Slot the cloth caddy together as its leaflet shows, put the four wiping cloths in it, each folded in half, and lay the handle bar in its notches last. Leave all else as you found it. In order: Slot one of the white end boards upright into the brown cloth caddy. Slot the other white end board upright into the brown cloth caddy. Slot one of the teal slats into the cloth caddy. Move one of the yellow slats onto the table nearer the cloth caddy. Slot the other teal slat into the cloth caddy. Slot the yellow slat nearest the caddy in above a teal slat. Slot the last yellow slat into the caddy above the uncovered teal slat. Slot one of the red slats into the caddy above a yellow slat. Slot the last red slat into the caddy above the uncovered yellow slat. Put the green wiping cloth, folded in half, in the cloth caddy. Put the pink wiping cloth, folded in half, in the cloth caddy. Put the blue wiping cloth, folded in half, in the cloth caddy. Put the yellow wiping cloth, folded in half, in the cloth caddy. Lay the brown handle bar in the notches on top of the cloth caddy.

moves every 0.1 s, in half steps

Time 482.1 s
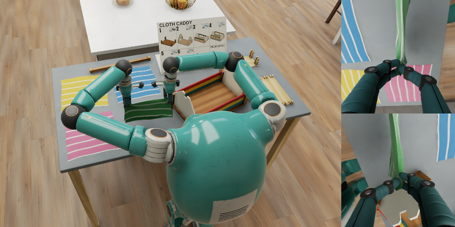C550 R511770494499600504484496599000t500495642i512509647m488510647e585717509 L462770487499600504513504401000t500508644i512496646m488496645e423717422

R500450500 L500450500
R500448500 L501450502
R500448500498502501500 L501450502
R500450500 L500452500
R500458500 L500458500e505478502
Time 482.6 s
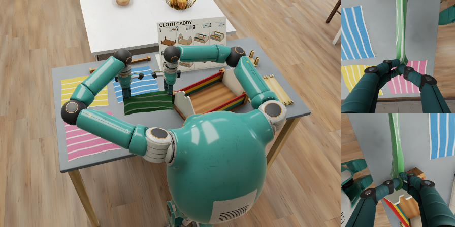C550 R511754494499600503485497599000t500495642i512509647m488510647e584709508 L462754487499600503513504401000t500508644i512496646m488496645e424711423

R500466500e501466493 L500468500
R500480500e504466494 L500482500
R500490500e505476496 L500492500
hold
hold
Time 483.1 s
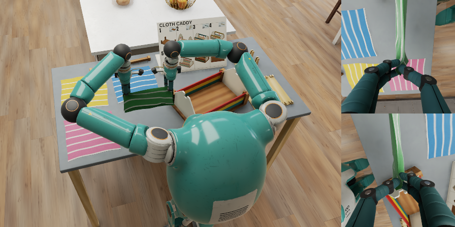C550 R511749494499600503485497599000t500495642i512509647m488510647e585703507 L462749487499600503513503401000t500508644i512496646m488496645e424709423

hold
R500500500
hold
hold
hold
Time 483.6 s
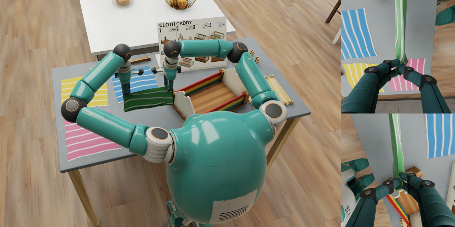C550 R511749494499600503485497599000t500495642i512509647m488510647e585703507 L463749487499600503513503401000t500508644i512496646m488496645e424709423

hold
hold
hold
R500498500 L500498500
R500492500 L501492502
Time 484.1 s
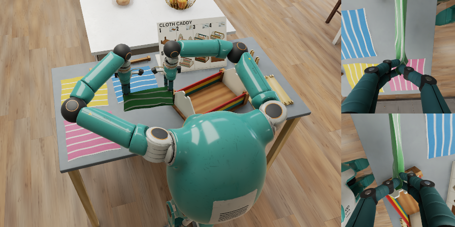C550 R511749494499600503485497599000t500495642i512509647m488510647e585703507 L462749487499600503513503401000t500508644i512496646m488496645e424709423

R503476501 L503476501
R506460504501500502500 L505460502
R509444505e508462492 L508446503e509472511
R509436505500498500500e511444484 L510440502e512460508
R509434505e508444483 L510436502e514456507
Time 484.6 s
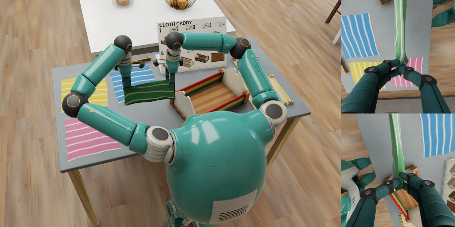C550 R513737495499600503484497599000t500495642i512509647m488510647e586694506 L464738488499600503513504401000t500508644i512496646m488496645e426703426

R509436505500498500500e510448483 L510436502500498500500e518452505
R518446512500498500500e518454486 L518446505e519454509
R527456517500496500500e527468493 L528456510500496500500e522460515
R539474525500494500500 L543474514500492500500e523474529
R549488533500492500500 L554488520500490500500e527482536
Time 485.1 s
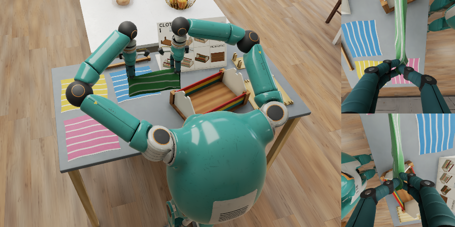C550 R519724498499600503481497598000t500495642i512509647m488510647e592684503 L471724490499600503517504402000t500508644i512496646m488496645e432692430

R555496537500490500500e558492508 L562496521500492500500e530476535
R557498536500490500500e562486502 L563496521500492500500e534472533
R559498536500490500500 L563498519500490500500
R557500536500490500500 L563498521499490498500
R556500539500492500500 L564498522499490498500
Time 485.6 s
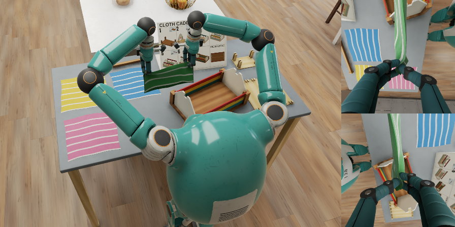C550 R533723508498600503472496596000t500495642i512509647m488510647e608684506 L486724495498600503525503403000t500508644i512496646m488496645e441687441

R555498537501492497500 L562500523502490499500
R557498536501490497500 L563498521502490499500
R557498536500490500500e551506497 L563498519500490500500
R557500536500490500500e554492490 L563500521500490500500
R557502536500490500500e549492488 L563502521500490500500
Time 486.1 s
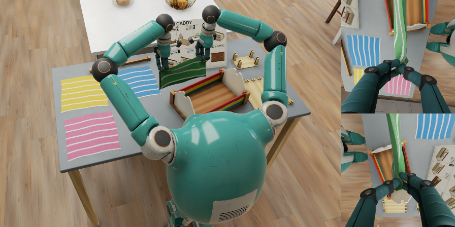C550 R550723520498600503463496593000t500495642i512509647m488510647e622685506 L505723502498600503535503406000t500508644i512496646m488496645e452684452

R555502537500490500500e546502491 L563502521500490500500
R555502537500492500500 L562502521502492499500
R555504537500492500500 L562502521502492499500
R555502537502490499500 L563502521500490500500e555490526
R558502538502490499500 L563502521500490500500e559490525
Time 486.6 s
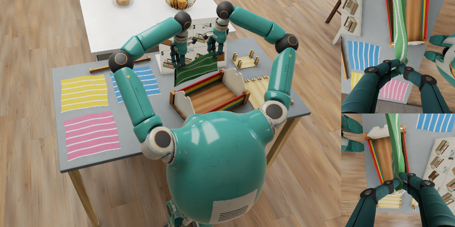C550 R565723530498600503455496589000t500495642i512509647m488510647e634688504 L522724508498600503543503410000t500508644i512496646m488496645e467682461

R558502538500490500500 L563502521500490500500e560494522
R555500537500490500500 L563502521502490499500
R554506535501490497500 L561506520502492499500
R548514531502492499500 L551514517500492500500
R538524527500494500500 L541524515500494500500
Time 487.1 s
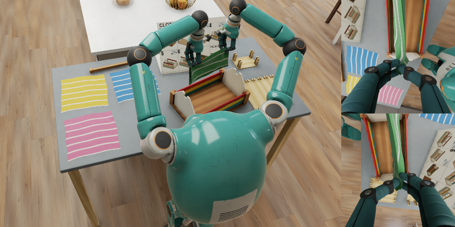C550 R580725540498600503447496585000t500495642i512509647m488510647e643691502 L539726513498600503551504414000t500508644i512496646m488496645e482682467

R523540518500496500500 L526542510
R511556510 L511556506499498498500
R503564507 L504564505
R502564506e512520502 L502566506e495524509
R502566506500498500500e511520500 L504568505e495524509
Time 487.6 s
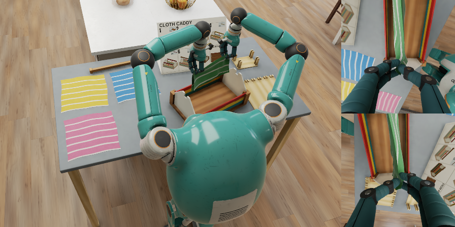C550 R583740544498600503445496584000t500495642i512509647m488510647e647697502 L543741516498600502553503415000t500508644i512496646m488496645e484689470

R504564505 L505564502502498499500e495538513
R502558506 L503558503e495540513
R502548504 L502544504
R501530502 L501528502
R503512501 L500512500
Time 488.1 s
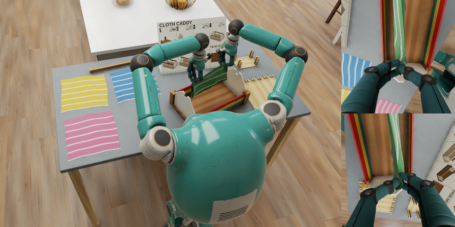C550 R584754545498600503444496583000t500495642i512509647m488510647e649702503 L544754516498600503554503416000t500508644i512496646m488496645e483696473

R500502500 L500504500
hold
L500500500498500501500
hold
hold
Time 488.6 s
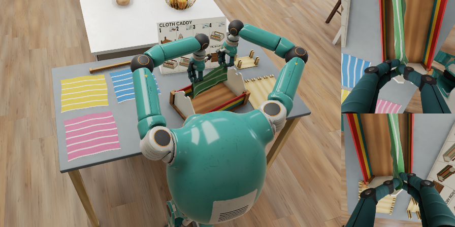C550 R584754545497600503445496583000t500495642i512509647m488510647e649703503 L544755516498600502554503416000t500508644i512496646m488496645e483697473

hold
R500500500
L499500503
L497502503
L499502503
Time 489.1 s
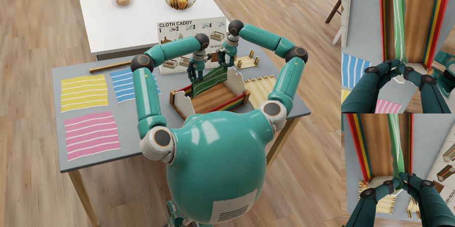C550 R584754545497600503445496583000t500495642i512509647m488510647e649703503 L544755517498600502554503416000t500508644i512496646m488496645e483697473

hold
hold
hold
hold
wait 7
R499502503 L498504501
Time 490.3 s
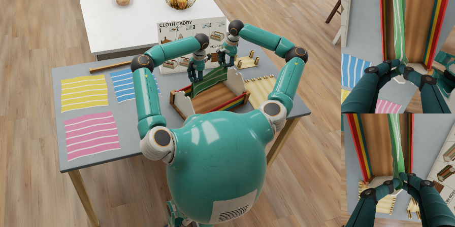C550 R584754545497600503445496583000t500495642i512509647m488510647e649703503 L544755517498600502554503416000t500508644i512496646m488496645e483697473

R498510505 L497510503
R494516507 L495516509
R494520511499500498500 L492520512
R493524514 L492524512
R490526513 L492526512
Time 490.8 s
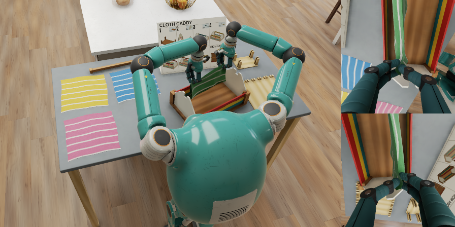C550 R583759547498600502444497583000t500495642i512509647m488510647e647705505 L542760519498600502554503416000t500508644i512496646m488496645e483700474

R490526513 L490526513500498500500
R490526513 L490526513
R493526514497500499500 L492526512
R495526513 L494526511
R493528509 L493526509
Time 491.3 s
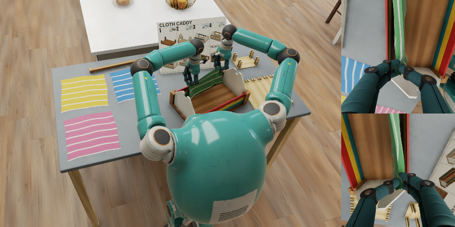C550 R580765550499600501445498583000t500495642i512509647m488510647e643709507 L540766522498600502554503416000t500508644i512496646m488496645e482704475

R496528506499498498500 L496528506497500499500
R498528501 L498528501
R501528497 L501528497
R504528494 L504526494499500498500
R509524490497500499500 L508526488
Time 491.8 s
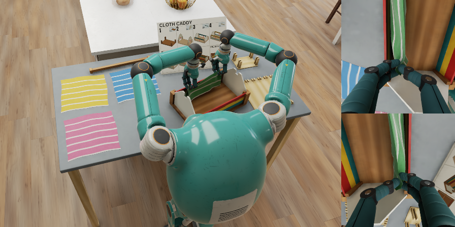C550 R580774551500600501444499583000t500495642i512509647m488510647e643712508 L540774523499600501554501416000t500508644i512496646m488496645e482709476

R511522484 L511522484
R512520482e515498494 L512520482
R513518479 L513520479497500499500e502502499
R513516479 L513518479
R514520481497502499500 L514518481
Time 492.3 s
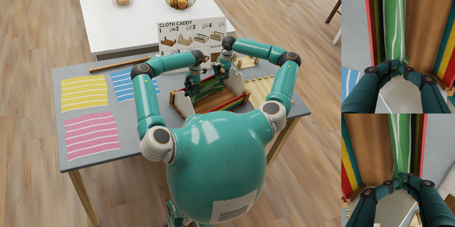C550 R583779546500600500444500583000t500495642i512509647m488510647e647713506 L543780518500600499554499416000t500508644i512496646m488496645e482711476

R514520481 L513520479
R513520479 L511518480
R513518479 L511518480499500498500
R514518481497498499500 L513520479497500499500
R514518481 L512518482
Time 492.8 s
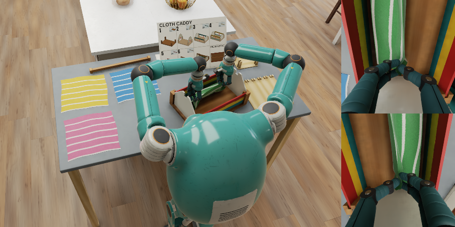C550 R587784541501600499444502583000t500495642i512509647m488510647e651714504 L546785513501600499554499416000t500508644i512496646m488496645e482714476

R513518479 L512518482
R513518479499500498500 L513518479499500498500
R512518482 L513518479
R510516483 L510516483
R510512487 L508512488
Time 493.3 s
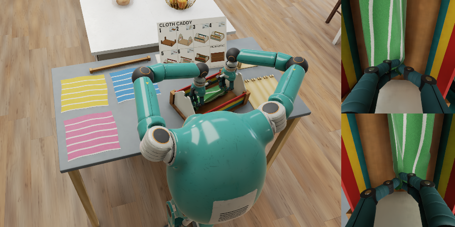C550 R591789535502600497444503583000t500495642i512509647m488510647e655716502 L550790507501600498554498416000t500508644i512496646m488496645e483716477

R505506491 L505506491498500501500
R503502497 L502504495
hold
R500502500
hold
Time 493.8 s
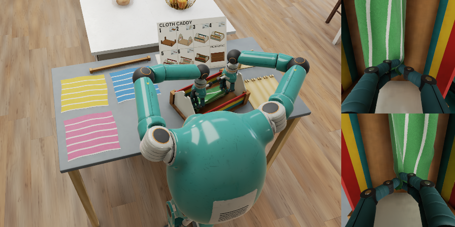C550 R591790534502600497444503583000t500495642i512509647m488510647e656716502 L551791506501600497554497416000t500508644i512496646m488496645e484717477

R500500500
hold
hold
L502498499
L501498497
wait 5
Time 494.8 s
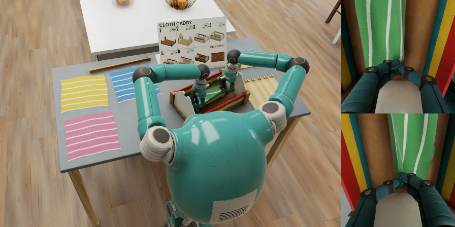C550 R591790534502600497444503583000t500495642i512509647m488510647e656716502 L551791505501600497554497416000t500508644i512496646m488496645e484717477

R501502497 L501500497
R504502494497502499500 L502502495499500498500
R506502493 L504502494
R506504493 L506504493
R505504491 L506504493
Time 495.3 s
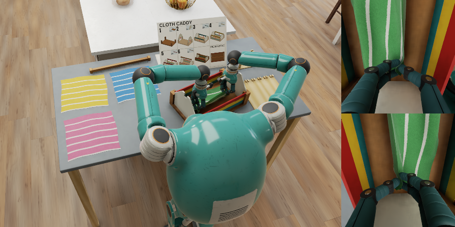C550 R592791532502600496445504583000t500495642i512509647m488510647e657716501 L552792504502600497554496416000t500508644i512496646m488496645e483717477

R505504491 L505504491497500499500
R505504491497500499500 L505502491
R505504491 L505504491
R505506491 L506504493499502498500
R505506491 L504506494
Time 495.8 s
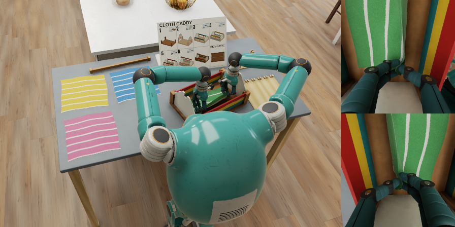C550 R594792530503600495445506583000t500495642i512509647m488509647e658716500 L553793502503600496554495416000t500508644i512496646m488496645e484718477

R506508493497500499500 L504508494
R505510496 L502510495497500499500
R503510497 L503510497
R503510497 L503508497
R503508497499500498500 L501508497
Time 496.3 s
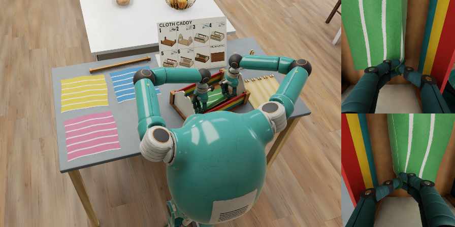C550 R595795529503600494445507583000t500495642i512509647m488509647e659717500 L554795501504600494554493416000t500508644i512496646m488496645e484720477

R501508497 L501506497
hold
R501500502 L499496503
L499492503
hold
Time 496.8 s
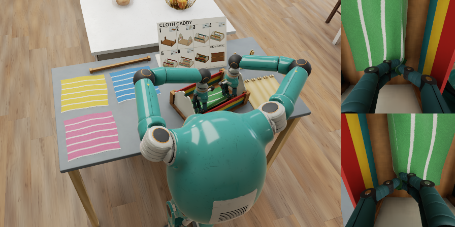C550 R595795529504600494445507583000t500495642i512509647m488509647e658717500 L554795501504600494554493416000t500508644i512496646m488496645e484720477

hold
hold
hold
R498490501503500501500 L499492503
R498482501 L499490503
R499478503503500501500 L498488501
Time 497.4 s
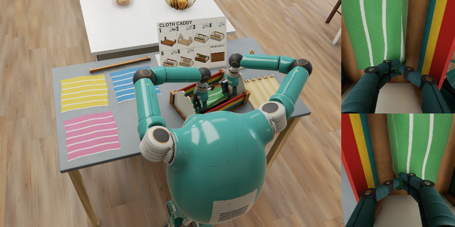C550 R595792529503600495445506583000t500495642i512509647m488509647e659716500 L554793501504600494554493416000t500508644i512496646m488496645e484719477

R498480501503500501500 L498484501501498502500
R498474501503500503500 L497474503503498501500
R499470503503500503500 L497470503503500501500
R500468500503500503500 L500468500503500503500
R501468497 L503468497
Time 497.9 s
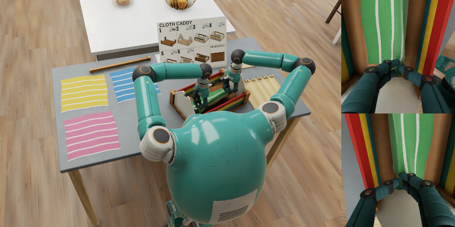C550 R594785529501600498445502583000t500495642i512509647m488509647e661713498 L553786501502600497554497416000t500508644i512496646m488496645e483715477

R503468497503500501500 L503468497501500502500
R502468495503500501500 L502468495501500502500
R504468494 L504468494503500501500
R504468494501500502500 L504468494503500501500
R504468494 L504468494
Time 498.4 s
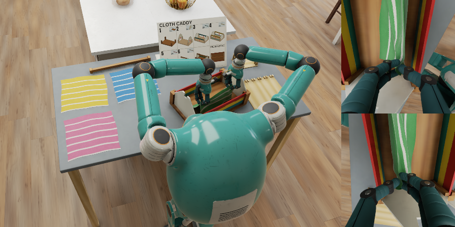C550 R595777528500600500445500583000t500495642i512509647m488509647e663709495 L554778500501600499554499416000t500508644i512496646m488496645e484709476

R503468492501500502500 L504470494501500502500
R505468491 L504470494
R505468491 L505468491
R505470491 L507468491e502476495
R507472491 L505470491
